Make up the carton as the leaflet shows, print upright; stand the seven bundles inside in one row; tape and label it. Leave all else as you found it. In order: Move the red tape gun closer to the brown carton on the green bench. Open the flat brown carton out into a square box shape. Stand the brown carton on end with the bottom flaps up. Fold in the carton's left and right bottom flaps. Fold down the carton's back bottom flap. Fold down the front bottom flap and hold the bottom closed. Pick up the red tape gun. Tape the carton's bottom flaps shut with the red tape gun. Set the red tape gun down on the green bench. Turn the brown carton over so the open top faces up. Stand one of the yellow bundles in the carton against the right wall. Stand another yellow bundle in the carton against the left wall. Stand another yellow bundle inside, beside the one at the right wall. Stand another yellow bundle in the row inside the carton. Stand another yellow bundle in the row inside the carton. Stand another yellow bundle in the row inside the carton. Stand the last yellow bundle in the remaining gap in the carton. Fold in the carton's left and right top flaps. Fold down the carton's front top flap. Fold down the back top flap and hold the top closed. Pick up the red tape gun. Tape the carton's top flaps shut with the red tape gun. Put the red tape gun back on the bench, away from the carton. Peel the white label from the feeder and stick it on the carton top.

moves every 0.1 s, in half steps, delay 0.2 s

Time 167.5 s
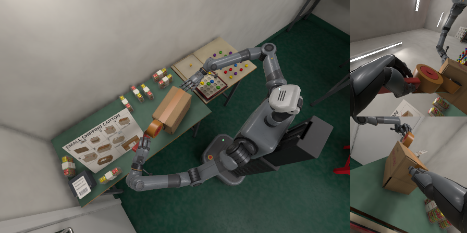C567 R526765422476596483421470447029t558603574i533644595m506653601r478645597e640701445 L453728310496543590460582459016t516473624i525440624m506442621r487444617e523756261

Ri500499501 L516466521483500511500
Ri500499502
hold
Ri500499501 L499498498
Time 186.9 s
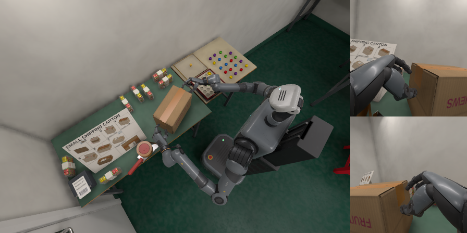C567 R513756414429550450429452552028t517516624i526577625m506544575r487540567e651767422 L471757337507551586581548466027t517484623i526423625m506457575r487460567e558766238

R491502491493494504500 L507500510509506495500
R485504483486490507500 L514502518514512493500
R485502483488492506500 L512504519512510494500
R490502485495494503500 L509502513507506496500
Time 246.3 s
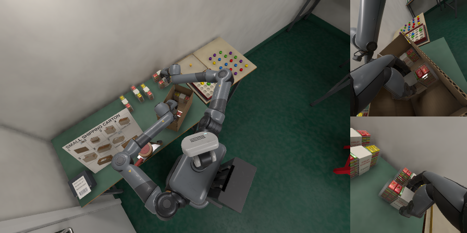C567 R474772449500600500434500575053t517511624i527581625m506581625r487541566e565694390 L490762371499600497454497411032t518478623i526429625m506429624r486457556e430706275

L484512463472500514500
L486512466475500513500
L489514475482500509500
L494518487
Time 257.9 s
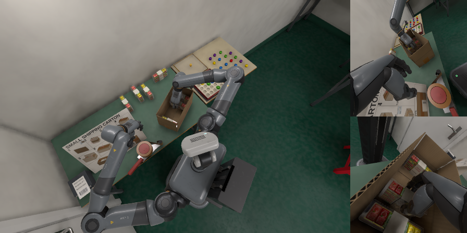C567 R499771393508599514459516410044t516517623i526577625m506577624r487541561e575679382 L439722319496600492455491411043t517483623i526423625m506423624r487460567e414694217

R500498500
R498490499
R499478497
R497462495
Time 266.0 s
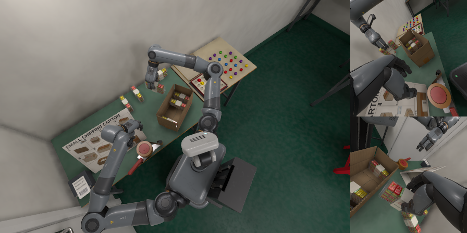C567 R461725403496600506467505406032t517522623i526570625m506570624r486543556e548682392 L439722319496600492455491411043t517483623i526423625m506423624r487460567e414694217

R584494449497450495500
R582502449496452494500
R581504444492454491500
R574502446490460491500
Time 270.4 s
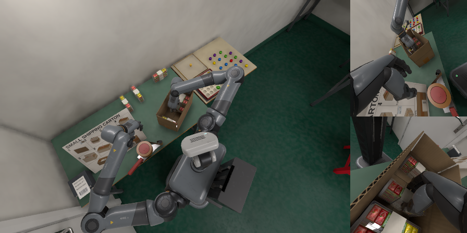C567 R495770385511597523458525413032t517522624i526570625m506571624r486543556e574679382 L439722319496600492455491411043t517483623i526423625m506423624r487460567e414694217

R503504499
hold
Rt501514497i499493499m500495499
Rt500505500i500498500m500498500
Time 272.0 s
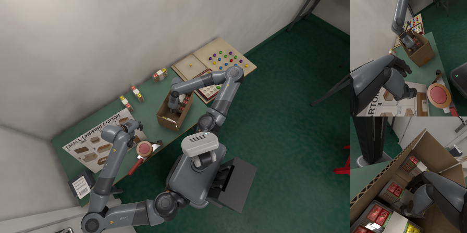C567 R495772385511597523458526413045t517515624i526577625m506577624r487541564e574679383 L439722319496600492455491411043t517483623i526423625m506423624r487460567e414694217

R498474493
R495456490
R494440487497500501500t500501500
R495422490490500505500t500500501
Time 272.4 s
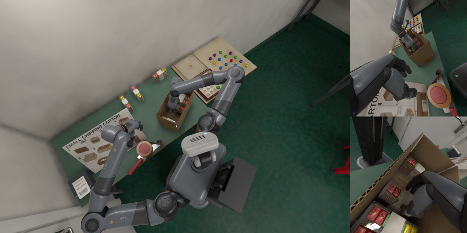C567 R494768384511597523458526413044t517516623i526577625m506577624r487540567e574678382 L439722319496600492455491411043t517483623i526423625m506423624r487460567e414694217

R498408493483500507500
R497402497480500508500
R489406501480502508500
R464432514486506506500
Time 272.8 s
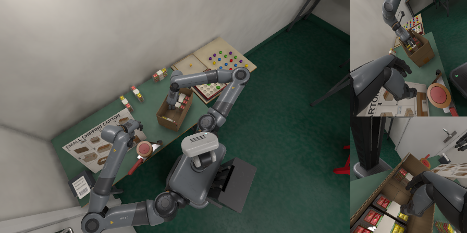C567 R493750382507599515457517411044t517516624i526577625m506577624r487540567e579676378 L439722319496600492455491411043t517483623i526423625m506423624r487460567e414694217

R436462528491510503500
R418492539493514502500
R412512545497514503500
R412520545499514502500
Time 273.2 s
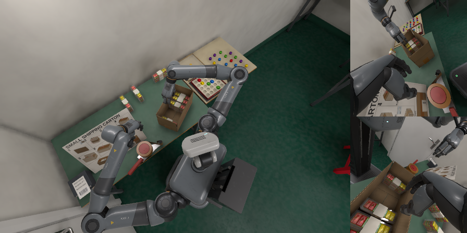C567 R484737385503600506452506413044t517516624i526577625m506577624r487540567e576676380 L440722319496600492455491411043t517483623i526423625m506423624r487460567e414694217

R412520543499516502500
R412520543499516502500e428524529
R412522545501516503500e423520523
R410522544501516503500
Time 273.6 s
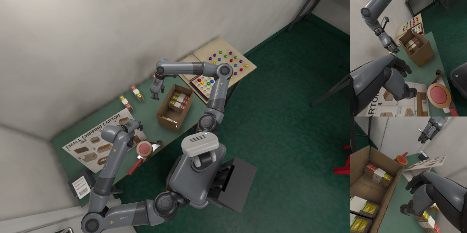C567 R465741394503600503442504419044t517516624i526577625m506577624r487540567e560682390 L439722319496600492455491411043t517483623i526423625m506423624r487460567e414694217

R410520545501514503500
R412520545501514503500
R414520546501516503500
R412520545501516503500
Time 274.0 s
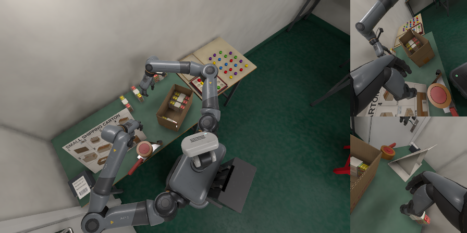C567 R445745404502600502434503425044t517516624i526577625m506577624r487540567e542688394 L439722319496600492455491411043t517483623i526423625m506423624r487460567e414694217

R412520545501516503500e405524488
R412522545501516503500e398522478
R415526542501516503500e393524466
R440550531501510503500
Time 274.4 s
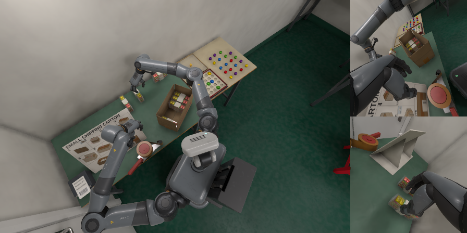C567 R426749414501600500425501434044t517516624i526577625m506577624r487540567e522694393 L439722319496600492455491411043t517483623i526423625m506423624r487460567e414694217

R464570522501506503500
R486552512
R496518505
hold
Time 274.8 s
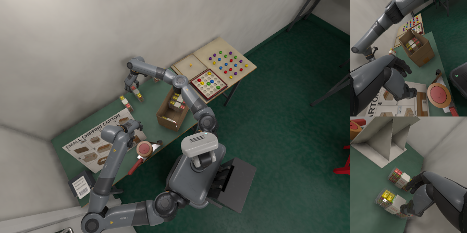C567 R415761419501600499421500439044t517516624i526577625m506577624r487540567e503701386 L439722319496600492455491411043t517483623i526423625m506423624r487460567e414694217

R500500500502500501500
R500500500t500498500i500502500m500503500
R504508501t500496500i500504500m500505500
R508514502
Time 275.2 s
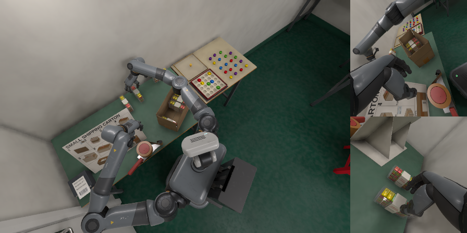C567 R414762419500600500421500439044t517516624i526577625m506577624r487540567e501703385 L439722319496600492455491411043t517483623i526423625m506423624r487460567e414694217

R510516503i500503500
R508516502
R506524500
R503528499
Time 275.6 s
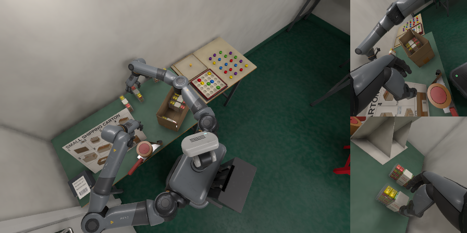C567 R416765420500600500421500439052t517513624i527581625m506581624r487540567e503703386 L439722319496600492455491411043t517483623i526423625m506423624r487460567e414694217

R502530501
R500528500
R500518500
hold
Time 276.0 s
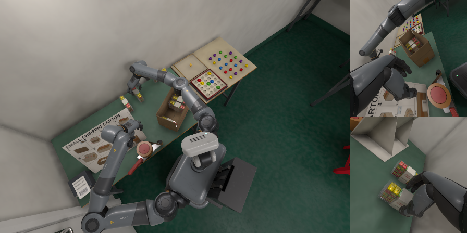C567 R417771420500600500421500439052t517512624i527581625m506581624r487540567e503706386 L439722319496600492455491411043t517483623i526423625m506423624r487460567e414694217

hold
hold
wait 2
R499498502
hold
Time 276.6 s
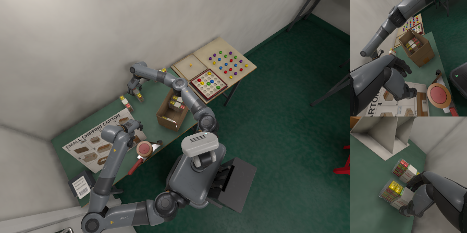C567 R416772420500600500421500439052t517512624i527581625m506581624r487540567e502708385 L439722319496600492455491411043t517483623i526423625m506423624r487460567e414694217

hold
hold
Rt500506500i500495500m500495500
hold
Ri500495500m500495500
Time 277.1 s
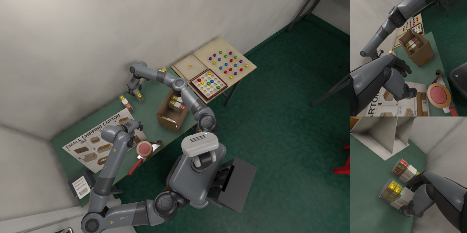C567 R416772420500600500421500439052t517512624i527581625m506581624r487540567e502708385 L439722319496600492455491411043t517483623i526423625m506423624r487460567e414694217

Rt500504500i500495500m500495500
Rt500504500i499495500m500495500
Rt500504500i499495500m500495500
Rt500504500i499494500m500501500
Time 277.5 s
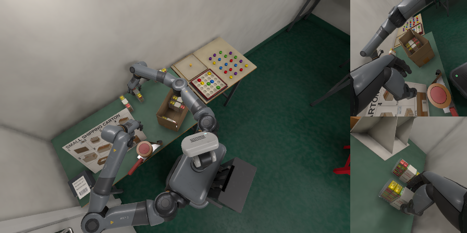C567 R416772420500600500421500439040t517519624i526575625m506575624r487540567e502708385 L439722319496600492455491411043t517483623i526423625m506423624r487460567e414694217

Rt500504500i500500499
Rt500506499i500497499m500497499r500500499
Rt501512497i499493498m500492498r500500497
Rt501517495i499488498m500489497
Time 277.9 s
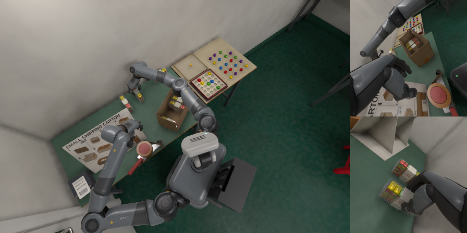C567 R416772420500600500421500439036t517522624i526573625m506575625r487540567e502708385 L439722319496600492455491411043t517483623i526423625m506423624r487460567e414694217

Rm500491498r500500497
Rt501517496m500491498r500500497
Rr500500497
Rt502518496r500500497
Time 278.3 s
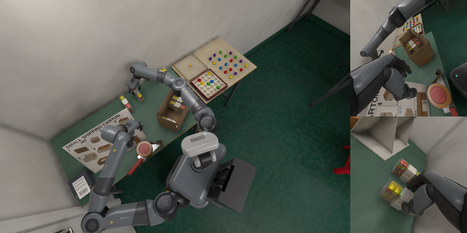C567 R416772420500600500421500439032t516523623i526571625m506572624r487540563e502708385 L439722319496600492455491411043t517483623i526423625m506423624r487460567e414694217

Rr500500497
hold
R500480500r500501497
R500444500
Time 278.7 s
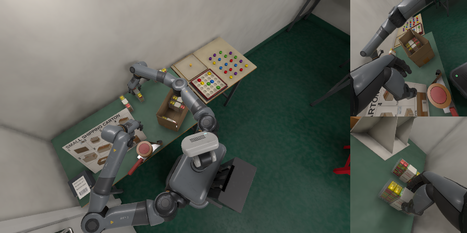C567 R416772420500600500421500439032t516523623i526571625m506571624r487540560e502708385 L439722319496600492455491411043t517483623i526423625m506423624r487460567e414694217

R501414498e514454509 Le500498500
R501404498
R509408492500498500500r500501499
R524422483497492501500
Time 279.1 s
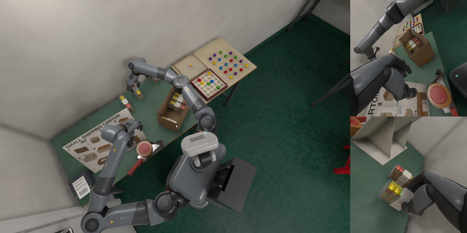C567 R416760420500600500421500439032t516523623i526571625m506572625r487541557e504702387 L439722319496600492455491411043t517483623i526423625m506423624r487460567e414694217

R547436471495488503500
R565448460493482502500
R575456455495476503500e582470520
R574456453494472504500
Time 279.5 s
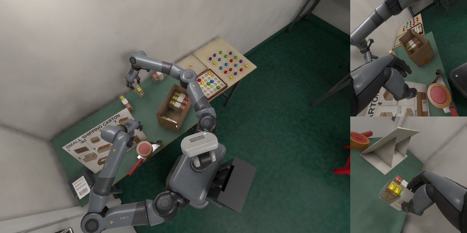C567 R423744416499600499425498434032t516523623i526571625m506572625r486542556e513695391 L439722319496600492455491411043t517483623i526423625m506423624r487460567e414694217

R575452451494466504500
R574452452495460503500
R575454455497456501500
R575456455499454502500
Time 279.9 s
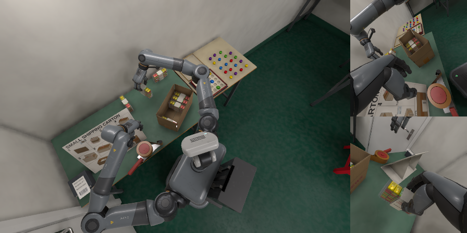C567 R439734406496600496442494419032t516523623i526571625m506572625r486542556e531689394 L439722319496600492455491411043t517483623i526423625m506423624r487460567e414694217

R579462452502452501500e544480495
R581468451502452501500e544476493
R582476449503454499500
R584482449503454499500
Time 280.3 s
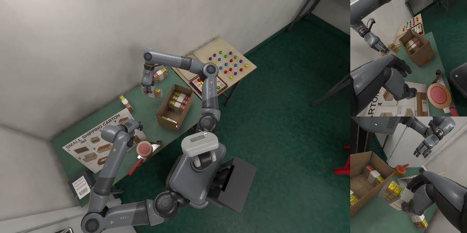C567 R456726396496600496473495404032t516523623i526571625m506572625r486542556e541685394 L439722319496600492455491411043t517483623i526423625m506423624r487460567e414694217

R584488449503456499500
R584492449503460497500
R586496448503462497500t503518496
R584496449503462497500
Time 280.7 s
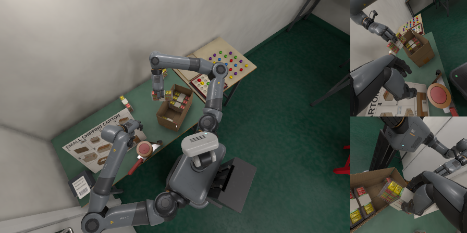C567 R474723385498600498506498400032t516523623i526571625m506572625r486542556e553682391 L439722319496600492455491411043t517483623i526423625m506423624r487460567e414694217

R565498460501470496500
R531500481
hold
hold
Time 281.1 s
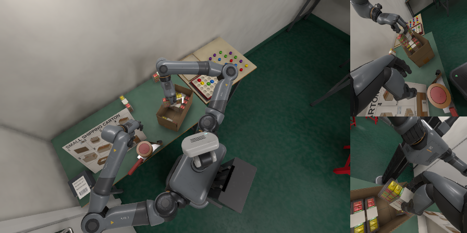C567 R490722375500600501529501404032t517523623i526571625m506571625r486542556e564679387 L440722319496600492455491411043t517483623i526423625m506423624r487460567e414694217

hold
hold
R501496498
R501496498
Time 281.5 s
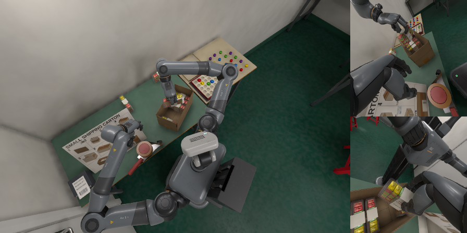C567 R490723376500600500529500404032t517523623i526571625m506571625r486542556e565679387 L439722319496600492455491411043t517483623i526423625m506423624r487460567e414694217

R501498498
hold
hold
hold
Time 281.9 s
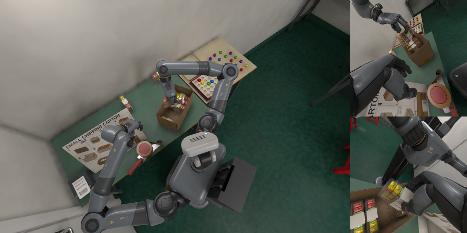C567 R490722375500600500529500404032t517523623i526571625m506571625r486542556e565678387 L439722319496600492455491411043t517483623i526423625m506423624r487460567e414694217

R505528497498498499500
R509560497494498498500
R507576498
R502578501
R500578500500502500500
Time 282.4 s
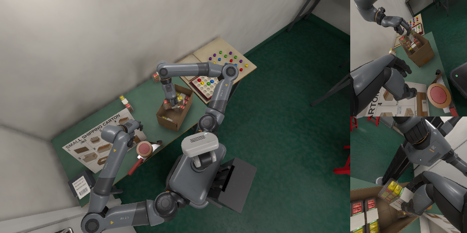C567 R491729375501600498530498405032t517523623i526571625m506571625r486542556e565679387 L439722319496600492455491411043t517483623i526423625m506423624r487460567e414694217

R501570498500508500500
R502542501502528501500
R502514501501548503500
R502498501499556502500
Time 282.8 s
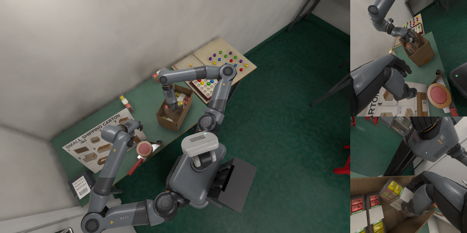C567 R491746375502600497527497404032t517523623i526571625m506571625r486542556e564682388 L439722319496600492455491411043t517483623i526423625m506423624r487460567e414694217

R503498499500558500500
R502500501500558500500
R500504500500556500500
R500524500500540500500
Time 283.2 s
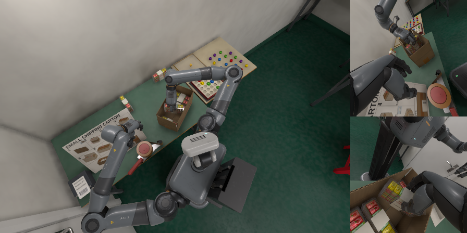C567 R491748375500600497488497401032t517523623i526571625m506571625r486542556e572678383 L439722319496600492455491411043t517483623i526423625m506423624r487460567e414694217

R502546501500520500500
R503562503500508500500
R504566508
R507546517503500499500
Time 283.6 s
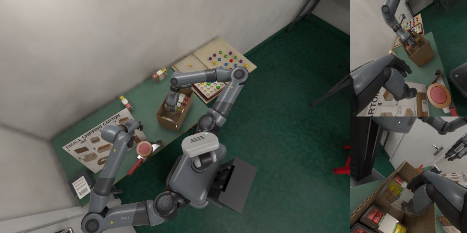C567 R491752375499600498460497408032t517523623i526571625m506571625r486542556e577676379 L440722319496600492455491411043t517483623i526423625m506423624r487460567e414694217

R513520525507500498500
R517506533507500498500
R516504528508498496500
R502506501518498491500t501517496m500491497
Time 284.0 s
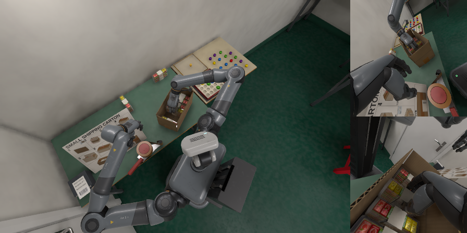C567 R493765379500600500458500409032t517523623i526571625m506571625r486542556e575678381 L439722319496600492455491411043t517483623i526423625m506423624r487460567e414694217

R486508470530500486500
R483514463529500488500
R486518470522500490500
R493520483512500495500
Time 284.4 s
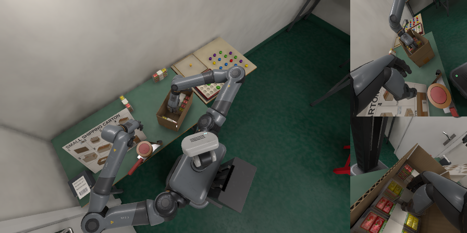C567 R493766380506599512459514410032t517523624i526571625m506571624r486542556e575678381 L439722319496600492455491411043t517483623i526423625m506423624r487460567e414694217

R497518495
R501510498
hold
hold
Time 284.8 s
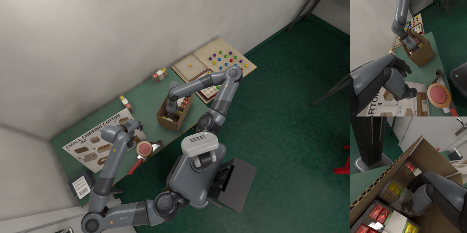C567 R492771377511597523459525412032t517523624i526571625m506571624r486542556e572679383 L439722319496600492455491411043t517483623i526423625m506423624r487460567e414694217

hold
R502506501t501513497i500493499m500494498
Rt500505499i500498499m500498499
R502504501t500499500i500501500m500501500
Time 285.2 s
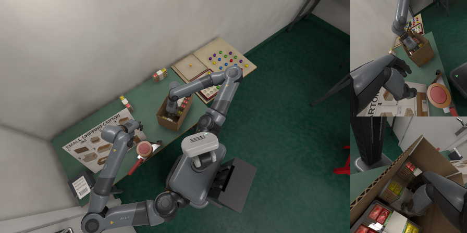C567 R492771377510597523459525412032t517522624i526571625m506571624r486542556e572679383 L439722319496600492455491411043t517483623i526423625m506423624r487460567e414694217

Ri500502500m500502500
Rt500499500i500503500m500503500
Rt500499500i500503500m500503500
Rt500496500i500504500m500505500r500499502
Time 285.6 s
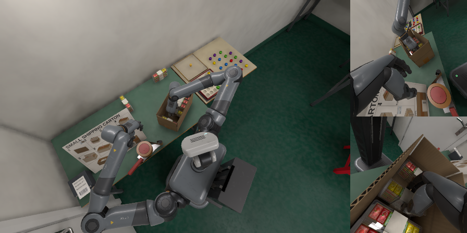C567 R492771377510597523459525412036t517520624i526572624m506572624r486542556e572680383 L439722319496600492455491411043t517483623i526423625m506423624r487460567e414694217

Rt500496500m500503501r500499505
Rr500499505
Ri500501500r500499506
Rt501500500i500501500r500499505
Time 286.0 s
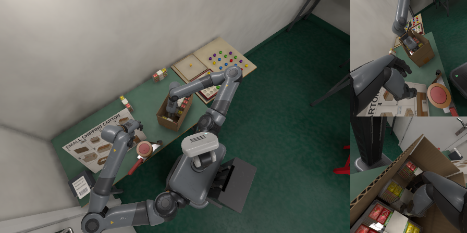C567 R492771377510597523460525412044t516516624i526576624m506577624r487541559e572680383 L439722319496600492455491411043t517483623i526423625m506423624r487460567e414694217

Rr500499505
R499498497
R497488495t500501500
R498474493
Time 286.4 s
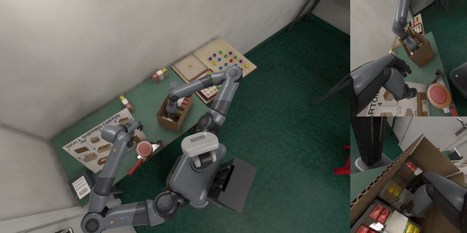C567 R492771377510597523459525412045t517515624i526577624m506577625r487540566e572680383 L439722319496600492455491411043t517483623i526423625m506423624r487460567e414694217

R497456491t500502500
R495440490496500501500
R494420492490500505500t500501500
R496406494485500508500e526488479
